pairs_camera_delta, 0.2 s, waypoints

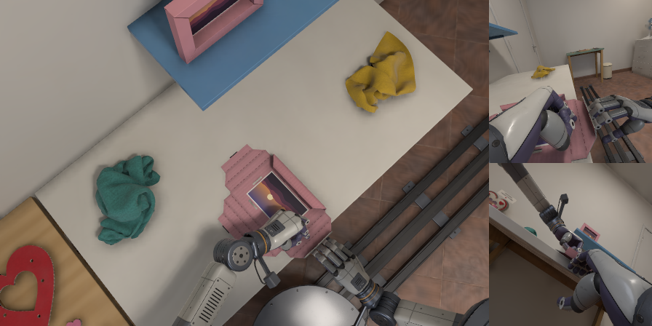R 195 244 1056, -66 -48 59, -33 -51 -79, 59, tips 15 9 125, 21 84 126, 4 82 125, -13 85 122, -27 87 109. L 156 184 1008, 58 29 76, -58 81 13, 0, tips 21 -44 80, 17 -47 124, 6 -44 74, -10 -40 66, -23 -39 60. Base. Camera 1816, 0 -24 -97

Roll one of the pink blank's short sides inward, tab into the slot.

R: position x=-3 y=-10 z=-14 rotation rx=-0.2 ry=+0.0 rz=+0.0 grip=+1 thumb thumb_x=+0 thumb_y=+0 thumb_z=+0 index index_x=+0 index_y=+0 index_z=+0 middle middle_x=+0 middle_y=+3 middle_z=+1 ring ring_x=+0 ring_y=+0 ring_z=+0 little little_x=+0 little_y=+0 little_z=+0 | L: position x=+0 y=+8 z=+21 rotation rx=-1.5 ry=-1.0 rz=+0.3 thumb thumb_x=+0 thumb_y=+0 thumb_z=+0 index index_x=-3 index_y=-11 index_z=+2 middle middle_x=+0 middle_y=+0 middle_z=+0 ring ring_x=+0 ring_y=+0 ring_z=+0 little little_x=+0 little_y=+0 little_z=+1 | base forward=+0 left=+0 turn_left=+0.0
